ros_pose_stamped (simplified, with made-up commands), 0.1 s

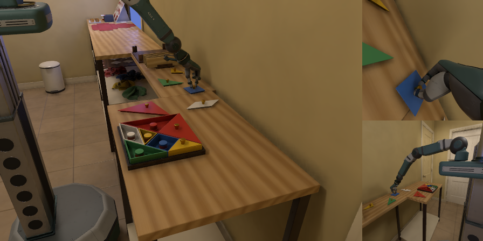R 754 -12 30, 1 -22 -97, 96 28 -5, 5, tips 16 32 125, 16 58 126, 7 45 63. Base. Camera 255 -1203 532, 30 82 -48, 94 -34 -1
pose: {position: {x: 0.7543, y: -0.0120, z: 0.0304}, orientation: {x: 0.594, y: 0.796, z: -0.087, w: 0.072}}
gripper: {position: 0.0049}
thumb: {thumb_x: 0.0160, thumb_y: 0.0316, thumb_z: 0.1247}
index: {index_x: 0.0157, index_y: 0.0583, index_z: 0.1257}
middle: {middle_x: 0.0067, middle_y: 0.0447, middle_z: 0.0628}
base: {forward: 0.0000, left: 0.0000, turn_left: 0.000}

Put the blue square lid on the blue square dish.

pose: {position: {x: 0.7543, y: -0.0121, z: 0.0361}, orientation: {x: 0.595, y: 0.796, z: -0.088, w: 0.072}}
gripper: {position: 0.0000}
thumb: {thumb_x: 0.0161, thumb_y: 0.0419, thumb_z: 0.1215}
index: {index_x: 0.0170, index_y: 0.0486, index_z: 0.1226}
middle: {middle_x: 0.0066, middle_y: 0.0441, middle_z: 0.0633}
base: {forward: 0.0001, left: 0.0000, turn_left: -0.001}
